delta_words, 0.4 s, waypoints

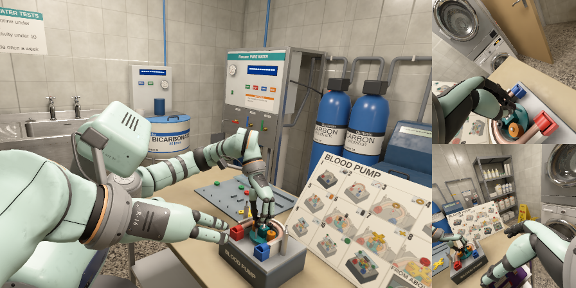R -27 209 319, 22 56 80, 95 5 -30, 81, tips 13 -10 103, 18 89 104, 3 90 105. L 127 368 588, -6 100 -3, -58 -1 82, 7, tips 12 -31 105, 20 -51 105, 5 -49 105. Base. Camera 516, 1 28 96, 100 -5 0

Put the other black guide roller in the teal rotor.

R right 0 L left 1 down 2 tipnear 2 tipright 2 close 7t502485494i499508497m500507497 B500500500
